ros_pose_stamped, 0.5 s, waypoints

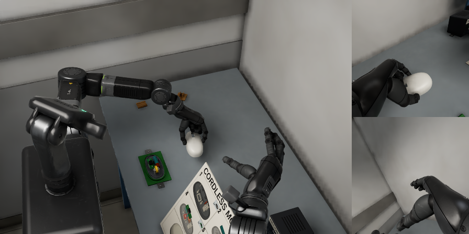R 439 -34 507, -5 98 -20, 90 14 42, 96, tips 15 -12 123, 21 106 124, 4 106 125, -13 107 122, -28 104 102. L 433 367 88, -4 -36 -93, -100 10 0, 34, tips 15 -14 124, 15 -80 125, 6 -45 62, -10 -43 56, -22 -42 51. Base. Camera 114 -647 1300, 17 68 -72, 97 -24 0
right_pose: {position: {x: 0.4389, y: -0.0342, z: 0.5073}, orientation: {x: -0.397, y: -0.666, z: -0.524, w: 0.352}}
right_gripper: {position: 0.0960}
right_thumb: {thumb_x: 0.0149, thumb_y: -0.0120, thumb_z: 0.1231}
right_index: {index_x: 0.0211, index_y: 0.1056, index_z: 0.1242}
right_middle: {middle_x: 0.0039, middle_y: 0.1063, middle_z: 0.1253}
right_ring: {ring_x: -0.0125, ring_y: 0.1067, ring_z: 0.1216}
right_little: {little_x: -0.0281, little_y: 0.1044, little_z: 0.1022}
left_pose: {position: {x: 0.4328, y: 0.3668, z: 0.0876}, orientation: {x: 0.661, y: -0.728, z: 0.122, w: 0.137}}
left_gripper: {position: 0.0335}
left_thumb: {thumb_x: 0.0147, thumb_y: -0.0136, thumb_z: 0.1244}
left_index: {index_x: 0.0147, index_y: -0.0797, index_z: 0.1252}
left_middle: {middle_x: 0.0062, middle_y: -0.0446, middle_z: 0.0624}
left_ring: {ring_x: -0.0101, ring_y: -0.0432, ring_z: 0.0556}
left_little: {little_x: -0.0219, little_y: -0.0417, little_z: 0.0505}
base: {forward: 0.0000, left: 0.0000, turn_left: 0.000}

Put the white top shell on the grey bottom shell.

right_pose: {position: {x: 0.4389, y: -0.0341, z: 0.5073}, orientation: {x: -0.397, y: -0.667, z: -0.524, w: 0.351}}
left_pose: {position: {x: 0.4067, y: 0.3622, z: 0.1033}, orientation: {x: 0.451, y: -0.873, z: 0.084, w: 0.167}}
left_gripper: {position: 0.0183}
left_thumb: {thumb_x: 0.0159, thumb_y: -0.0353, thumb_z: 0.1211}
left_index: {index_x: 0.0169, index_y: -0.0591, index_z: 0.1222}
left_middle: {middle_x: 0.0061, middle_y: -0.0446, middle_z: 0.0623}
left_ring: {ring_x: -0.0104, ring_y: -0.0426, ring_z: 0.0557}
left_little: {little_x: -0.0215, little_y: -0.0417, little_z: 0.0505}
